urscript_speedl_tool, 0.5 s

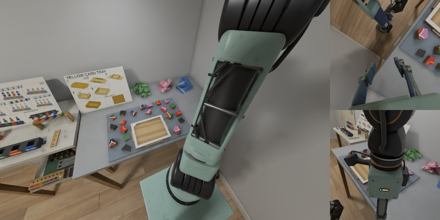R 291 540 393, 1 100 -1, -94 1 33, 64. Base. Camera 704, 0 75 66, 100 0 0

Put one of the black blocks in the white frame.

speedl(in_tool([-0.060, 0.223, 0.103, 0.00, 0.00, 0.74]), a=5)
rq_move(150)
set_base([0.000, 0.000, 0.000])
